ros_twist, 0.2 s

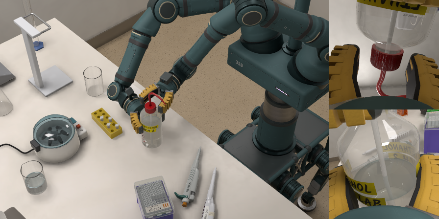R 658 -89 997, 7 100 0, 100 -7 0, 66. L 647 -94 1079, 97 23 -9, -23 97 -1, 54. Camera 1452 915 2375, -45 -53 -72, -75 66 -2

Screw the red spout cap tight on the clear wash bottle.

right_twist: {linear: {x: 0.000, y: 0.000, z: 0.000}, angular: {x: 0.00, y: 0.00, z: 0.00}}
right_gripper: {position: 0.062}
left_twist: {linear: {x: 0.050, y: 0.012, z: -0.004}, angular: {x: 0.00, y: 0.00, z: 0.99}}
left_gripper: {position: 0.014}
